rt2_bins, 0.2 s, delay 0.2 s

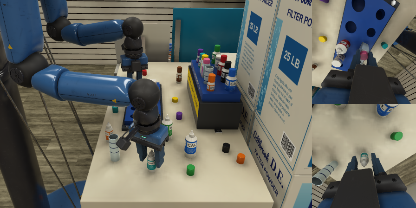R 350 -332 45, 10 11 -99, 75 -66 0, 44. L 355 34 98, 1 0 -100, -100 -6 -1, 24. Base. Camera 235 -916 566, 18 85 -50, 98 -20 1

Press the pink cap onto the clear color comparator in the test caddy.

0 128 128 128 128 128 128 137 128 128 128 128 128 128 253 128 128 128
